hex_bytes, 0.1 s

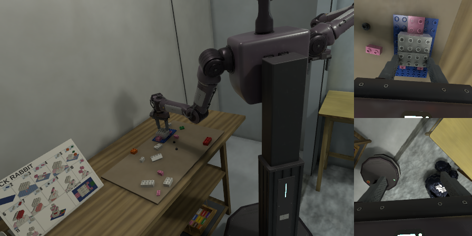R 766 565 1458, 0 100 0, 99 0 15, 110. L -216 791 1419, -1 100 0, -85 -1 52, 57. Base. Camera 864, -7 46 89, 99 15 0

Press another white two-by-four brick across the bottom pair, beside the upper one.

80080080080080080000080080082A80080080095C800800800
